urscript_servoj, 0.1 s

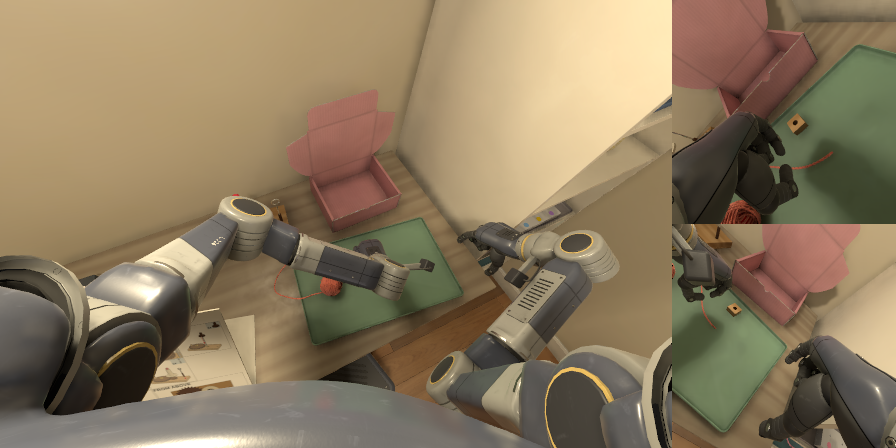R joints 11 7 28 101 32 -95 -68, 402 -309 174, 0 0 -100, 82 58 0, 57, tips 15 -3 124, 15 96 126, 6 43 74, -10 40 66, -21 39 60. L joints -8 49 -105 71 17 -81 118, 397 -67 62, 0 0 -100, -96 -26 0, 5, tips 18 -32 105, 19 -60 106, 7 -44 74, -10 -40 65, -21 -39 59. Torso joints 733. Base. Head 6 60. Camera 99 6 797, 49 5 -87, 11 -99 0
servoj([0.1975, 0.1278, 0.4870, 1.7635, 0.5627, -1.6663, -1.1858]) # right
rq_move(103) # right
set_thumb([0.015, -0.003, 0.124]) # right
set_index([0.015, 0.096, 0.126]) # right
set_middle([0.006, 0.043, 0.074]) # right
set_ring([-0.010, 0.040, 0.066]) # right
set_little([-0.021, 0.039, 0.060]) # right
servoj([-0.1388, 0.8515, -1.8305, 1.2329, 0.2971, -1.4171, 2.0564]) # left
rq_move(241) # left
set_thumb([0.018, -0.032, 0.105]) # left
set_index([0.019, -0.060, 0.106]) # left
set_middle([0.007, -0.044, 0.074]) # left
set_ring([-0.010, -0.040, 0.065]) # left
set_little([-0.021, -0.039, 0.059]) # left
set_torso([0.733])
set_base([0.000, 0.000, 0.0000])
set_head([0.1058, 1.0486])

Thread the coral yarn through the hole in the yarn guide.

rq_move(101) # right
set_middle([0.006, 0.044, 0.073]) # right
servoj([-0.0948, 0.8574, -1.8889, 1.2464, 0.2653, -1.3218, 1.9835]) # left
rq_move(237) # left
set_thumb([0.017, -0.031, 0.107]) # left
set_index([0.018, -0.063, 0.108]) # left
set_little([-0.021, -0.039, 0.060]) # left
set_base([0.000, 0.000, -0.0002])
set_head([0.1047, 1.0486])
